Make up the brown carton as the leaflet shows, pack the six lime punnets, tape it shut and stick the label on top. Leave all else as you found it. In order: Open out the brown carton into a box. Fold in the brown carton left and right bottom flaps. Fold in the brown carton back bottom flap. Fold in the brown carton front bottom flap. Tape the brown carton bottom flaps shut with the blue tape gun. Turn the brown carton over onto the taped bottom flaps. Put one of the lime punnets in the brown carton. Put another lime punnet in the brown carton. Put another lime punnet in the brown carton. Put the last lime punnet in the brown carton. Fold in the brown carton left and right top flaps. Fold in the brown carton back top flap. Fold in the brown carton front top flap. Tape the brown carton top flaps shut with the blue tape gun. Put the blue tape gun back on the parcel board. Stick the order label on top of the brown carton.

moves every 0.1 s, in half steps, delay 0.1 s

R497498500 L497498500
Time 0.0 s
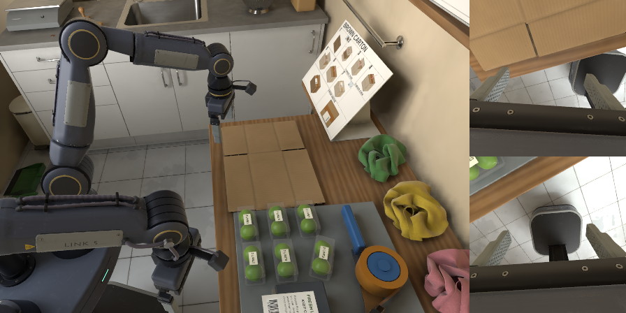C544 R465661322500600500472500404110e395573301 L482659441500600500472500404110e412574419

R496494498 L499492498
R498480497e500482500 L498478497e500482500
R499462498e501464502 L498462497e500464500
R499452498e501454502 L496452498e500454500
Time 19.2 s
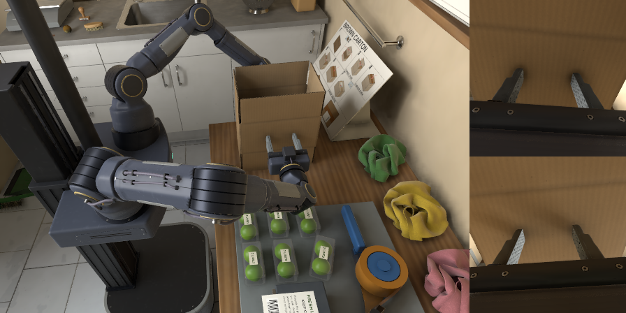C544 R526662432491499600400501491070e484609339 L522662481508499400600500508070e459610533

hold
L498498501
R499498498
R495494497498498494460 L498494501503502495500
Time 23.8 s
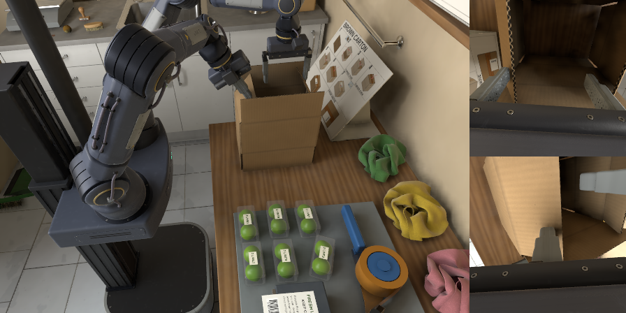C544 R505637449551586504586449506000e457564374 L529634466502600499400502493110e455572495

R513532500e523516507 L473532498
R507526499 L476532499
R504524499 L479534499
R502522499 L483536498
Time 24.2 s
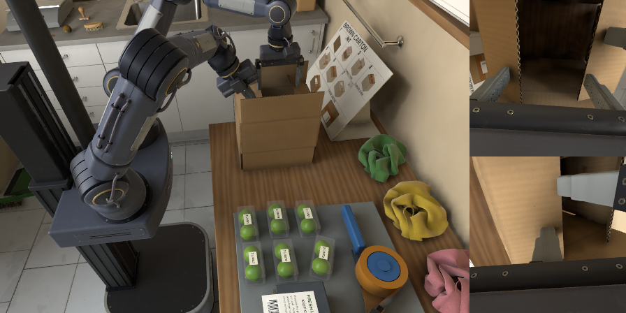C544 R508643449551586504586449506000e461566375 L525640466501600499400501493110e452571497

R500522500 L487538500
R499520498 L492538499
R499516498 L494536499
R498502497 L497532500
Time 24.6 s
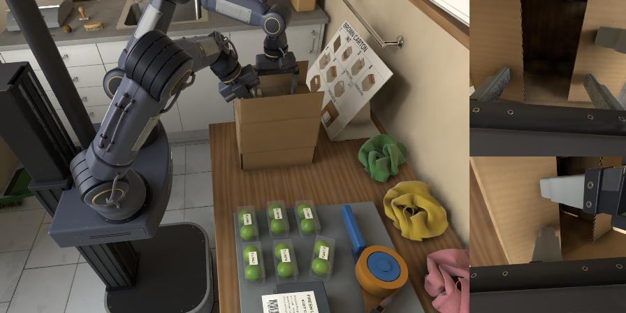C544 R509646449551586504586449506000e462567376 L523647465501600499400501493110e453571498

R497452490
R496398482501500502500 L498512501
R499382476504498505500
R506400472510496510500
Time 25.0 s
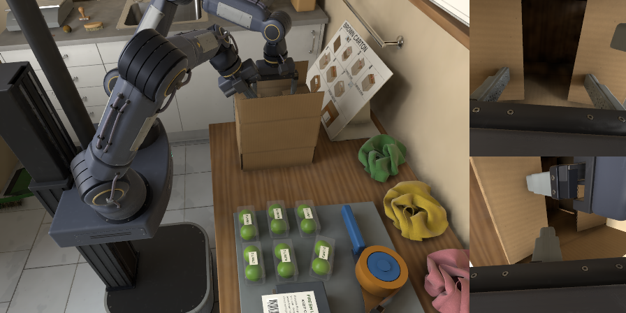C544 R509634447550587505586450506000e456564370 L523650465501600499400501493110e453571498

R523436464523494523500
R538464457536490535500
R548486454542488543500e530536422
R552492453546486545500e547552427
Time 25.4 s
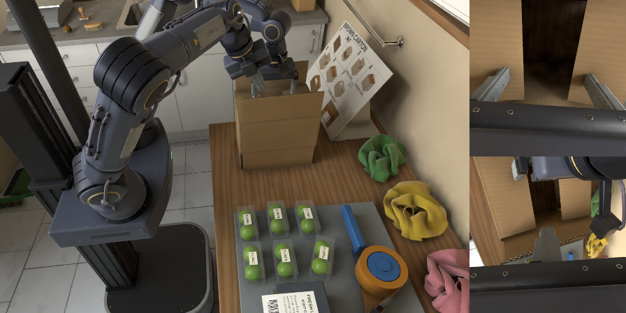C544 R514622439532592523594466503000e456566356 L523650466501600499400501493110e453571498

R554496452548486544500e559566435
R556502458545488541500
R564528475532490531500
R564554497519494518500
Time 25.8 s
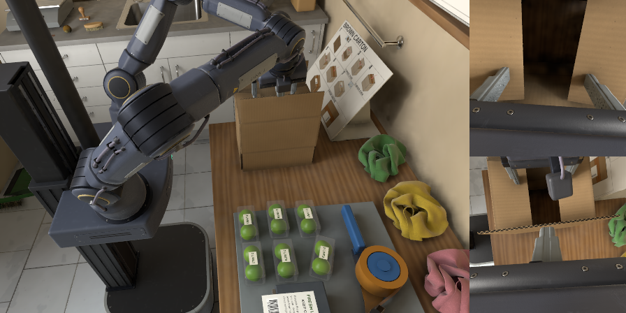C544 R526622430501584554600495506000e469581346 L523650466501600499400501493110e453572498

R542544508
R514518504
hold
hold
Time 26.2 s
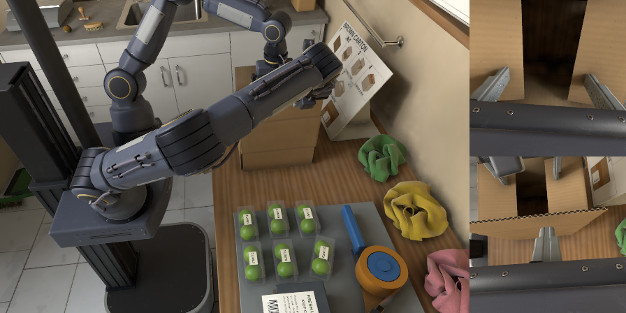C544 R534629430496581558600500507000e475586348 L523650465500600499400500493110e453571498

hold
hold
R497498502
hold
R497498502
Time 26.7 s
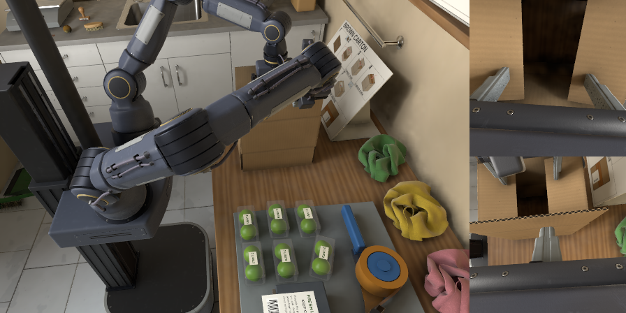C544 R534629431496582558600499507000e475586348 L523650465501600499400501493110e453571498

hold
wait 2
R493498523500498500500
R488498546
R488504558
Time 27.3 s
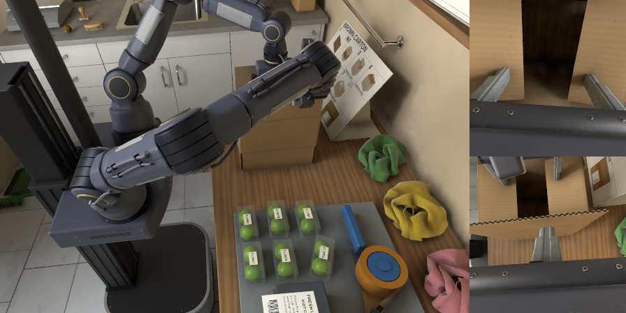C544 R533629434496582558600499508000e476586350 L523650465501600499400501493110e453571498

R491510556
R491518553
R493526552 L499504496
R494534543
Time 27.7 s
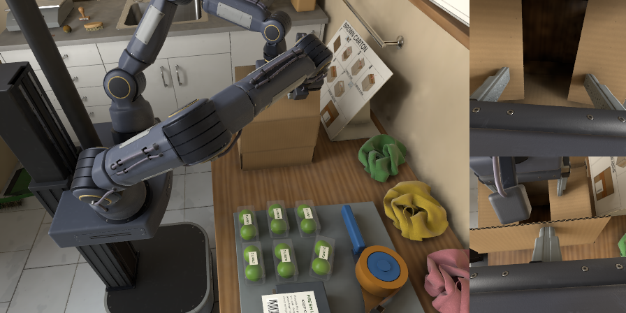C544 R532632444496582557600499508000e478587356 L522650466500600500400500493110e453571498

R495540535
R496542524
R497542512
R498542504
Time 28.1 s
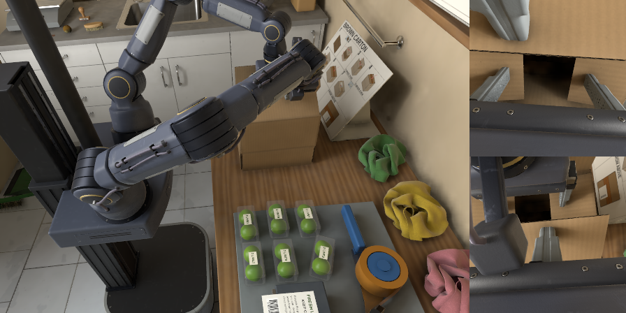C544 R531639451496581558600499508000e481589359 L523650466501600499400501493110e453571498

R499538498
R498534497
R499528496 L498494501
R498520494 L490450503
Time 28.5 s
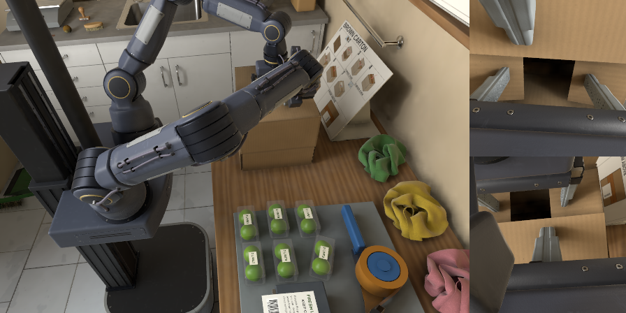C544 R531645451496581558600499508000e482591358 L523650465501600499400500493110e453571498

L480402503
L476388501500496500500
L477402503500488500460
L473430508501466502460
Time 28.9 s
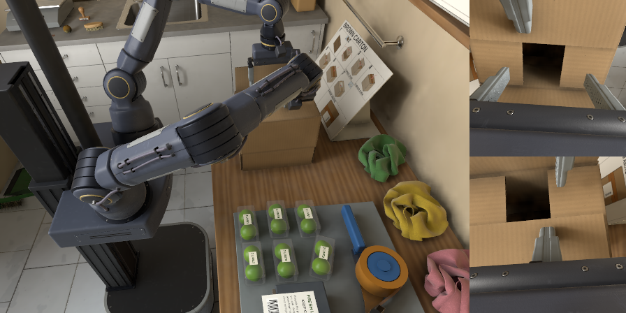C544 R531645451496581559600499508000e482591358 L519632466500600499400500491110e446566498

L467450513501442502460
L458474518498416501500
L452486523500398500460
L450494524501392502460
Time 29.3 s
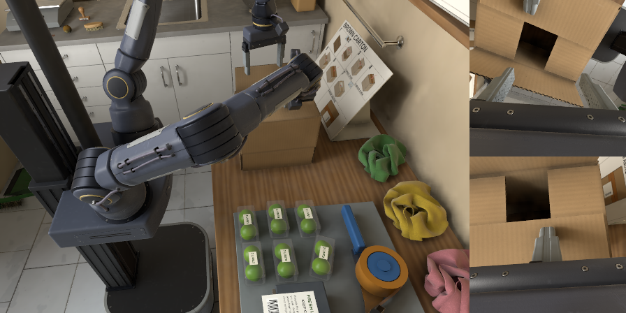C544 R531645451496581559600499508000e482591358 L512623469500600499416500446082e437561498

L453498522500396503462
L455502520498394501500
L455510520500396500500
L466528509500418500500
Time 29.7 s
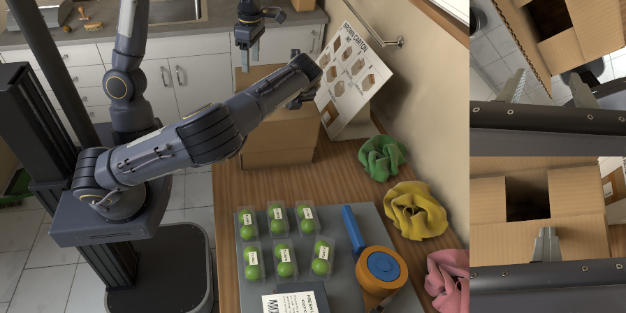C544 R531645451496581559600499508000e482591358 L502624474500600499476499403050e427558499

L479542493501450502500
L492534473501476502500
L499516460
L501506453
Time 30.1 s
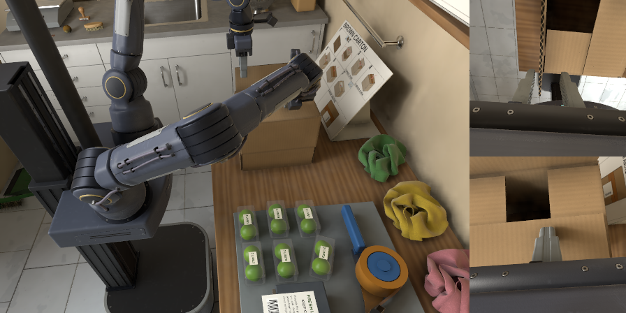C544 R531645451496581558600499508000e482591358 L499630471500600500509500400037e427558498

L501510453
L501518453
L501526456
L502534460
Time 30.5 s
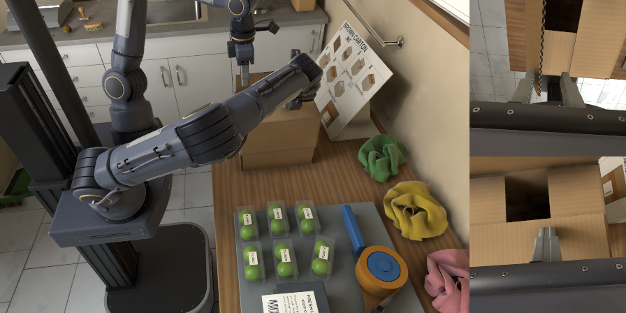C544 R531645451496581558600499508000e482591358 L499633463500600501509501400037e430558495

L501538466
L499542473
L499544480
L499542486
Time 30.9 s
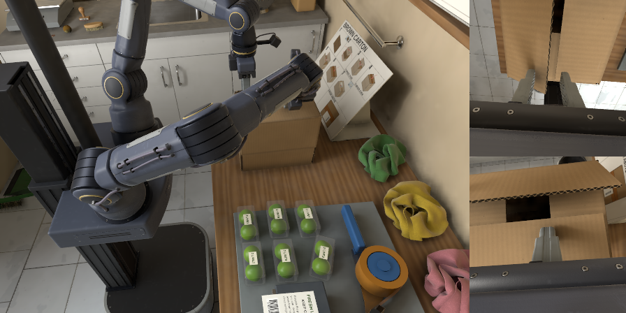C544 R531645451496581558600499508000e482591358 L500640456500600500509500400036e434559492

L498540491
L498538494
L498536497
L497522500
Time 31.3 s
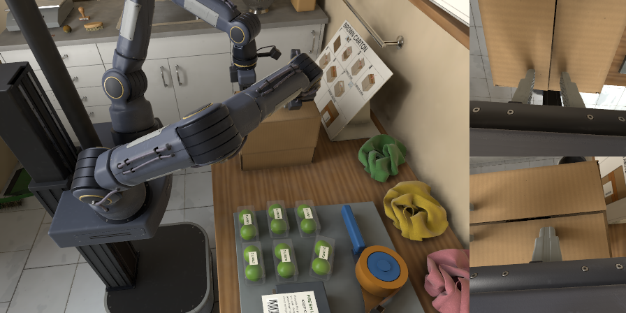C544 R531645451496581558600499508000e482591358 L500647454500600500509500400037e437560491

L497518502498500501500
hold
hold
R498480488498498501540
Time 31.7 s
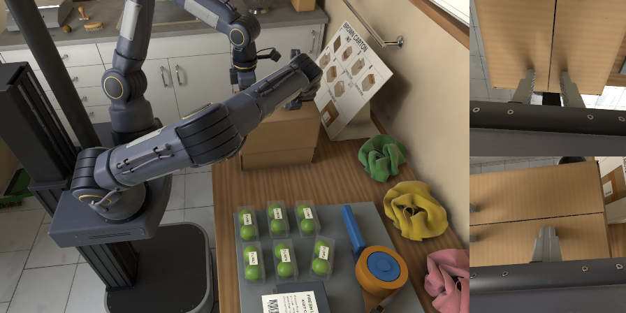C544 R531645451496581558600499508000e482591358 L500647454501600500509500400037e437560491

R504458469496498501540
R521472430490500500540
R536512395482502499540e494504469
R547536373476502499538
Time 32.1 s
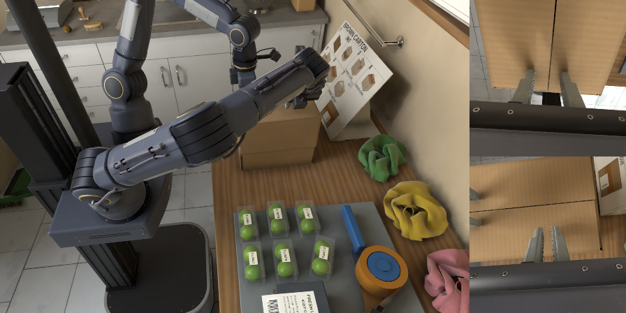C544 R535642438496585552600500508026e480590354 L500647454500600500509500400037e437560491

R550538371476500499500
R549536369475500497500
R548538370475500497500
R548538370475502497500
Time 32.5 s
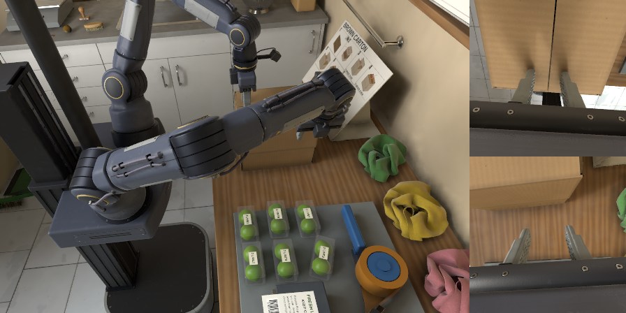C544 R545650411498593537600499508050e480592349 L500647454500600500509500400037e437560491

R550538371476502499500
R548536375476502499500
R547536373473500498500
R549536369473500498500
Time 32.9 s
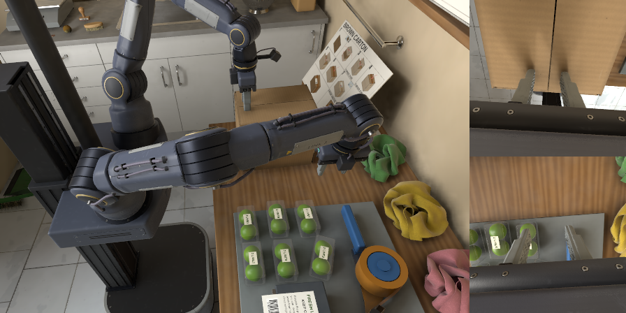C544 R556658384499598520600500507050e482597348 L500647454500600500509500400037e437560491

R548536375475502497500
R549536372475502497500
R547532379475500497500
R527520425
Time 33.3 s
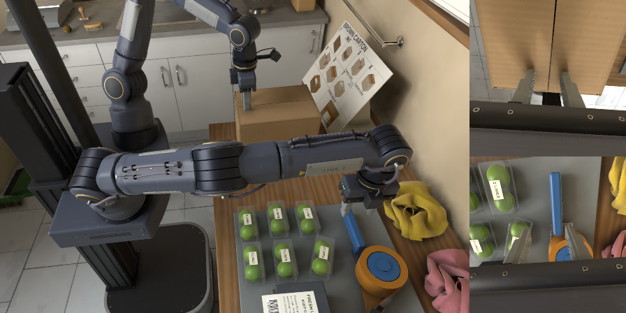C544 R566665358500600503600500506050e488607351 L500647454500600500509500400037e437560491

R509508473493500498500
hold
hold
hold
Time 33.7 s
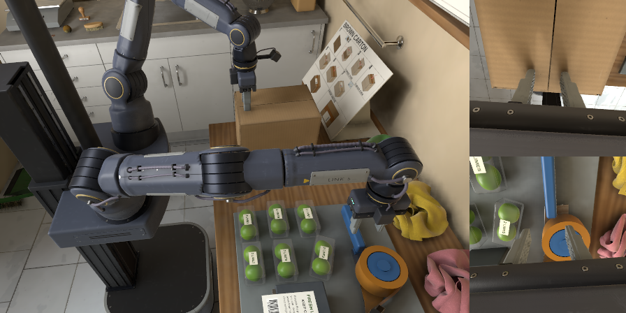C544 R567667354500600500600499506050e489609352 L500647454500600500509500400037e437560491

R500498503
R503524508
R507574515
R507604518498498501500e516554498
R504600512
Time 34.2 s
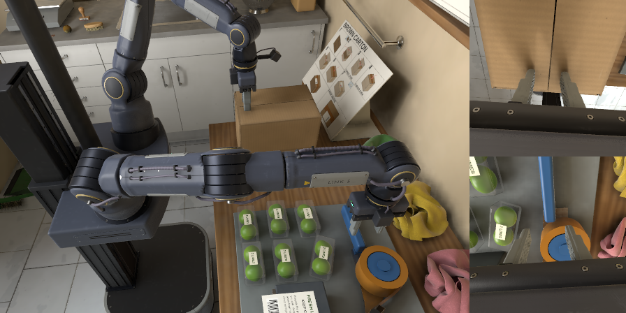C544 R568676356500600500600500507050e491615352 L500647454500600500509500400037e437560491

R502580506500500500500
R500568503
R498548501500500500460
R498524501500500500460
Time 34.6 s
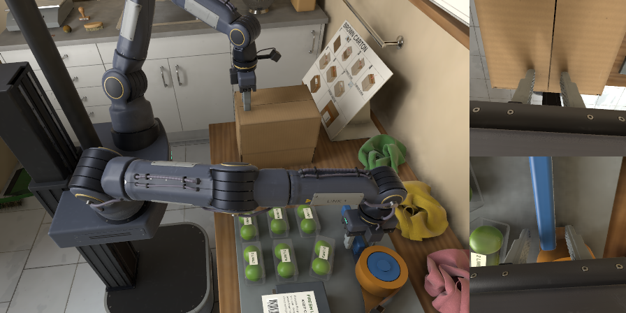C544 R569693357500600500600500507050e492622352 L500647454500600500509500400037e437560491

R498504501500500500460
hold
R498498501500500500460
R498498501499500498468
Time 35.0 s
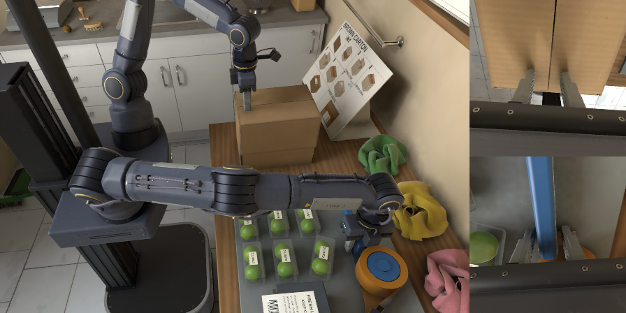C544 R569695357500600500600500507024e492623352 L500647454500600500509500400037e437560491

hold
R498498501500500500500
hold
hold
